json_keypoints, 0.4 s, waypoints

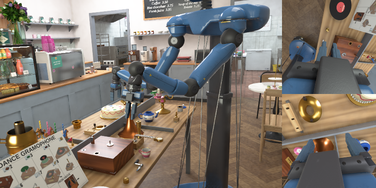R 347 -658 252, 6 -10 -99, -88 -47 -1, 94. L 686 102 359, 20 -4 -98, 56 -81 15, 18. Base. Camera 1233 994 709, -55 -80 -23, -82 58 -5
{"right": {"points": [340.1, -646.0, 371.7, 397.5, -630.9, 252.8, 297.1, -685.0, 252.2]}, "left": {"points": [661.5, 106.1, 476.8, 696.4, 86.5, 362.1, 675.2, 117.2, 356.6]}, "base": [0.0, 0.0, 0.000]}

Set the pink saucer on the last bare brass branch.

{"right": {"points": [462.7, -558.9, 351.7, 507.8, -524.7, 231.5, 420.6, -598.2, 231.9]}, "left": {"points": [585.2, 41.0, 384.2, 610.1, 15.2, 268.2, 592.1, 48.0, 263.2]}, "base": [0.3, 0.2, 0.000]}
